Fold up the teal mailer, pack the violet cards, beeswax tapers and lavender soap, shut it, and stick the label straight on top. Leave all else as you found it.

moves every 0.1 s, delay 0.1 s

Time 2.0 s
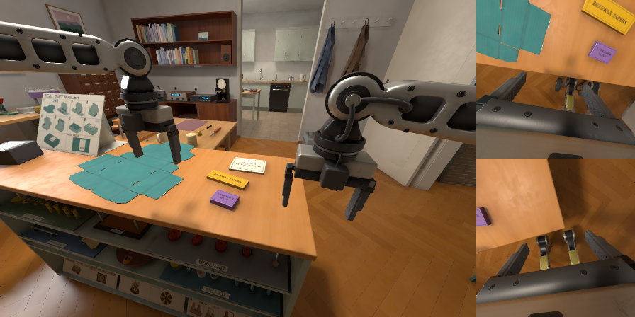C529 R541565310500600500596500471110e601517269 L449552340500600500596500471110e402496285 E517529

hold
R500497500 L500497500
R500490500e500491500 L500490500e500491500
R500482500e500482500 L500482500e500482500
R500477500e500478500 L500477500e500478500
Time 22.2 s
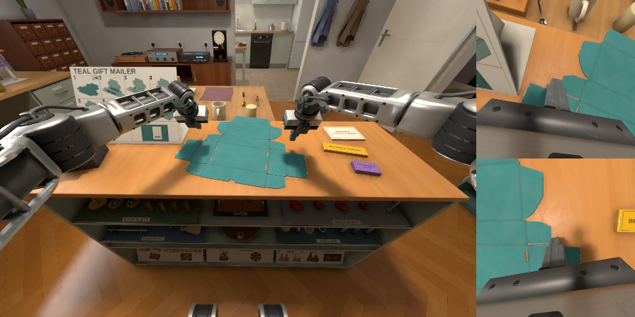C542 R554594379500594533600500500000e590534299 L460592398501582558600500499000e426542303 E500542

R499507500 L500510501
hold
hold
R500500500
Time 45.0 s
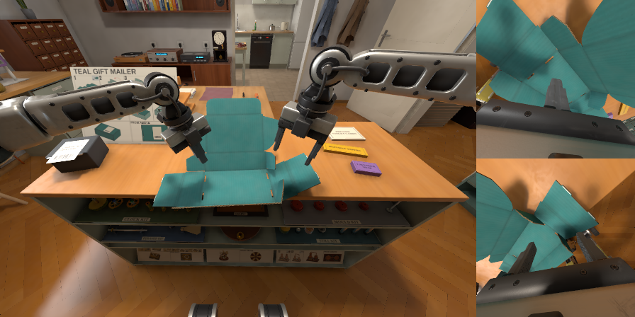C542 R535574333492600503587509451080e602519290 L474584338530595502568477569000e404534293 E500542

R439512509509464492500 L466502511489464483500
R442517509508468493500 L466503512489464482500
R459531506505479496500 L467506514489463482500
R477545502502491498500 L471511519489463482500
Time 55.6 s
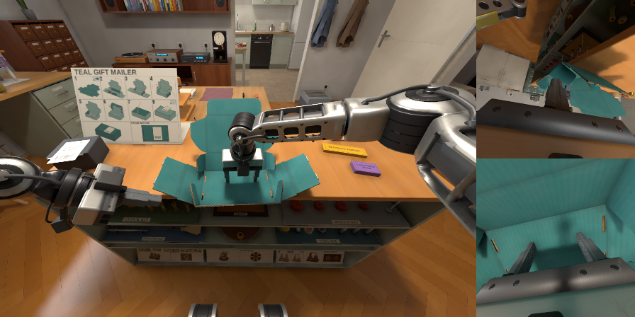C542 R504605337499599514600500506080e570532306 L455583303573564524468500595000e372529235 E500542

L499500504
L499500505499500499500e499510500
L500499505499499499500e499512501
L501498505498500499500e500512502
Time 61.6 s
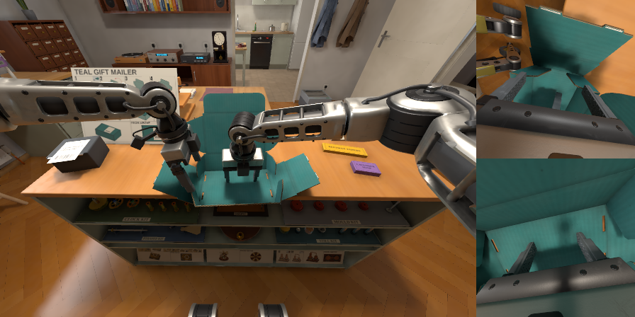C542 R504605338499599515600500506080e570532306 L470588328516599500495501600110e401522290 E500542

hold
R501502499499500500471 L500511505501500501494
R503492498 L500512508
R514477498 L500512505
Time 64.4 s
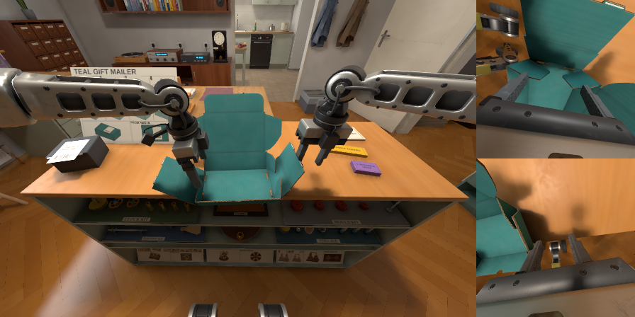C542 R550581334496600500600504505050e608523286 L475587331513599501495499600103e407521294 E500542

R493495501
hold
hold
hold
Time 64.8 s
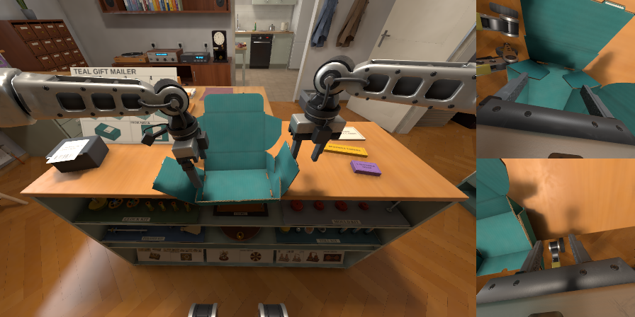C542 R548578334500600500600500505050e604520289 L474587331513599501495499600103e406521294 E500542

L499516499499500502460
L500519499499500503460
L500518499499500502460
L500513500499500501482
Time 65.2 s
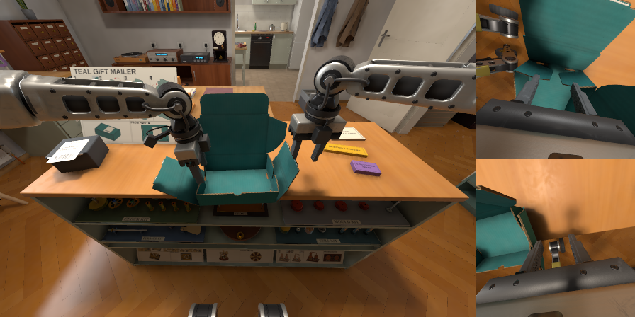C542 R548578334500600500600500505050e604520289 L475589331511599501495499600062e407521294 E500542

hold
hold
hold
R484499500
R468497499
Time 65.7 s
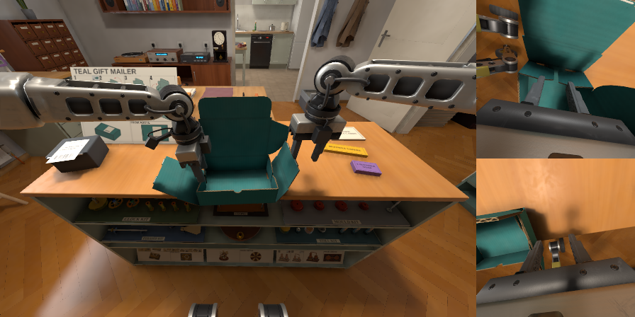C542 R548578334500600500600500505050e604520289 L475590331511599501496499600043e408522295 E500542

R463499499
R466503499
R471511499
R476517500
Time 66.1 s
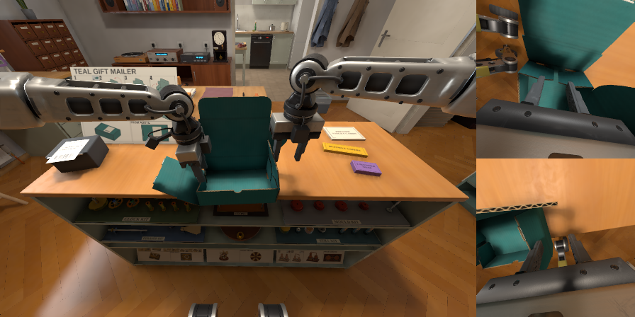C542 R533578333500600500600500505050e594519295 L475590331511599501496499600043e408522295 E500542

R483522500
R489524500
R494527500
R498528501
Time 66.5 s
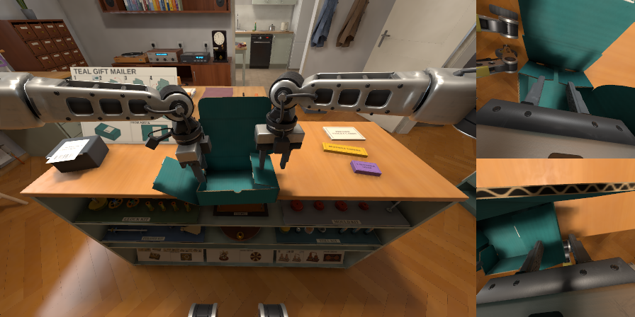C542 R526586333500600500600500505050e589523299 L475590331511599501496499600043e408522295 E500542

R500527501
R502524501e499506501
R502516500e499504501
hold
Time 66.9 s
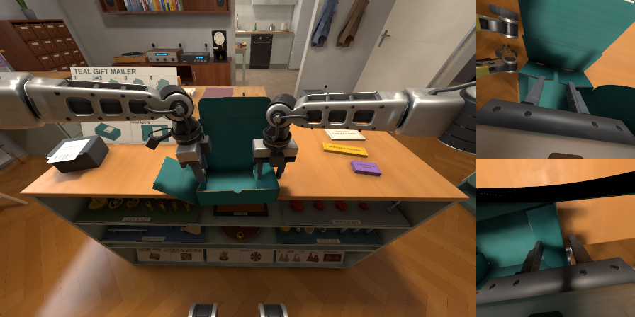C542 R525597333499600500600501505051e588528300 L475590331511599501496499600043e408522295 E500542

hold
hold
hold
R505500501500500499460 L499507499
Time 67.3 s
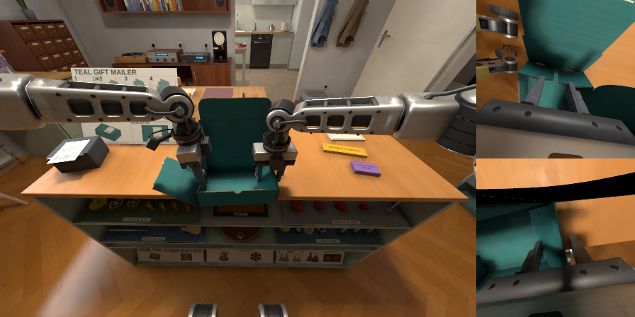C542 R525599333499600500600501505051e588529300 L475591331511599501496499600043e408522295 E500542

R508499501500500499460 L499506498
R506499501500500500460
R503500501500500499478
R502502501
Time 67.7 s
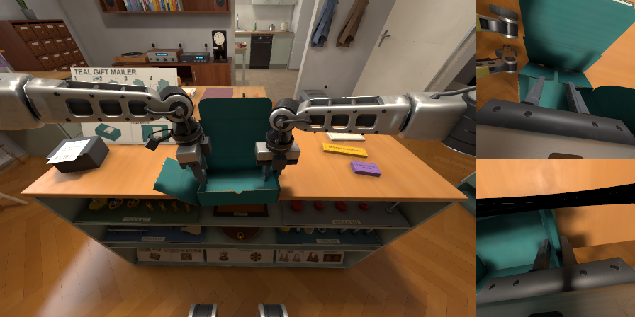C542 R527598333498600500600502505019e590529299 L475591330511599501495499600043e408522295 E500542

hold
hold
hold
hold
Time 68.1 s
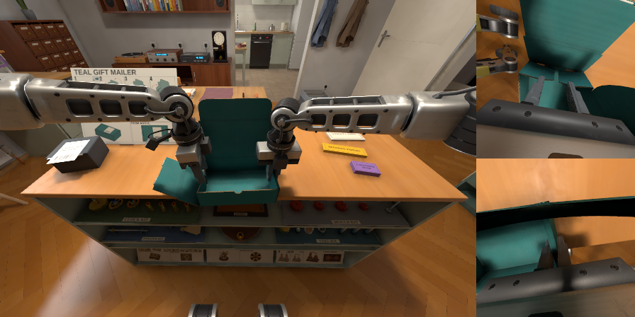C542 R528598333500600500600500505009e590529299 L475591330511599501495499600043e408522295 E500542

hold
R498507501500500501505
R498511501
R498516501
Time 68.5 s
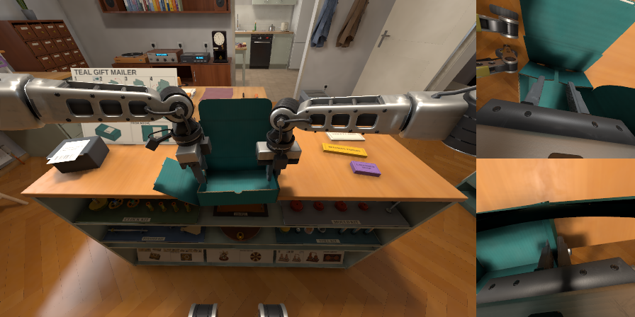C542 R528598333500600500600500505009e589529299 L475591330511599501495499600043e408522295 E500542

R498519500
R498517500499500500500
hold
hold
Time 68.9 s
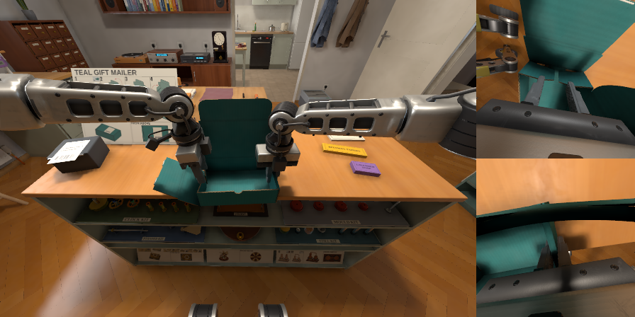C542 R528601334501600501600499505009e589530300 L475591330511599501495499600043e408522295 E500542

hold
R498509500 L499494500499500501507
R498507500 L496481499500502500500
L483471497503515499500
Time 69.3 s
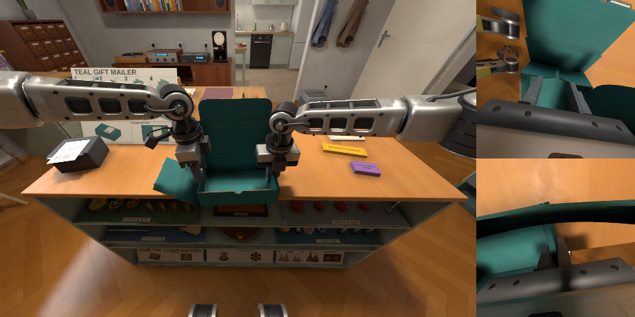C542 R528601333501600501600499505009e589530299 L475588330510599501496500600050e408521294 E500542

L465471494505530499500
L457481495506539498500
L455493496506543498500e466506469
L454498497507545498500e469508468
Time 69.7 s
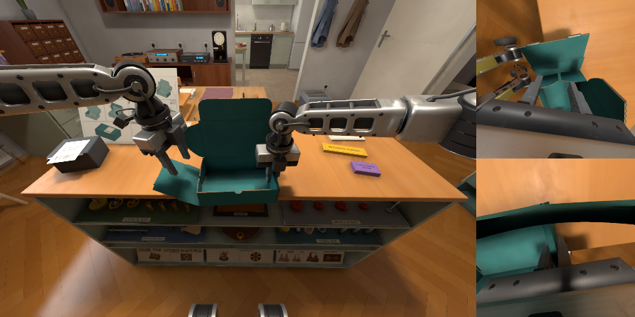C542 R528600333501600501600499505009e589530299 L460578327514599503541491591050e396519285 E500542

L455499497507546498500
L455501497507546498500
L458506498507543499500
L470519502505534499500
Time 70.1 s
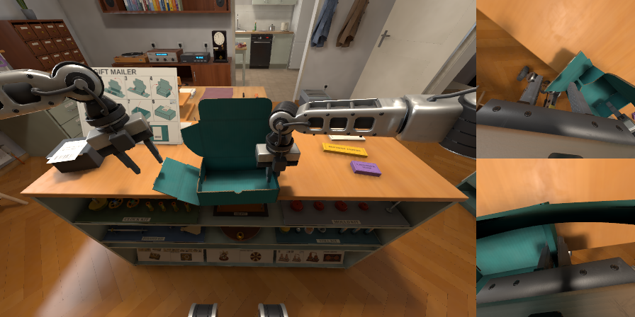C542 R528600333501600501600499505009e589530299 L440578326520598503589481542050e383524271 E500542

L484533506503524499500
L493539509503517500500
L500537509502511500500e504507508
L510523506501505500500
